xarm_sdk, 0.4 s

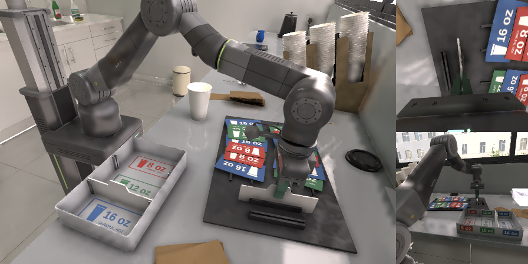R 717 -225 57, 0 0 -100, -9 100 0, 2. Base. Camera 630 -626 448, -22 80 -55, 96 29 4
arm.set_servo_cartesian([717.2, -225.2, 57.1, 179.9, -0.1, -174.9])
arm.set_gripper_position(18)
base.move(0.0, 0.0, 0.0)

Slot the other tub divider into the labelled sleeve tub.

arm.set_servo_cartesian([715.7, -225.2, 83.1, 180.0, -0.2, -174.9])
arm.set_gripper_position(28)
base.move(0.0, -0.2, 0.0)
